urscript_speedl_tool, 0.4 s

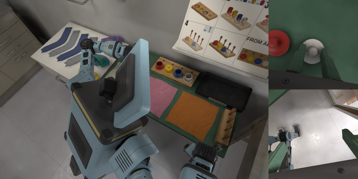R 165 878 98, 0 100 0, 59 0 -81, 110. L -103 986 833, 24 90 36, 83 0 -56, 29. Base. Camera 1813, -13 85 50, 99 15 0

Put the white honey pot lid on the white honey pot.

speedl(in_tool([0.000, 0.000, 0.000, 0.00, 0.00, 0.00]), a=5) # right
rq_move(0) # right
speedl(in_tool([-0.002, 0.000, 0.002, 0.01, 0.00, 0.00]), a=5) # left
rq_move(210) # left
set_base([0.000, 0.000, 0.000])
